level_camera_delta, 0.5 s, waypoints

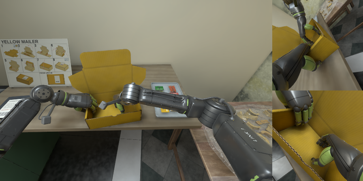R -84 478 389, -2 100 0, -48 -1 88, 58, tips 16 12 124, 21 85 125, 4 86 125, -12 84 122, -27 87 109. L -233 472 378, 9 96 27, -97 14 -17, 3, tips 16 -39 123, 20 -57 124, 4 -57 124, -12 -59 121, -27 -61 109. Base. Head -3 41. Camera 1354, 0 66 76, 100 0 0

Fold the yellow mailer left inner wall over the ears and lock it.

R503513497499500499501t500499501i500500500m500499501r500500500l500500500 L505509500529498512497t504464479i499520491m500512494r500504499l500503499 E501499
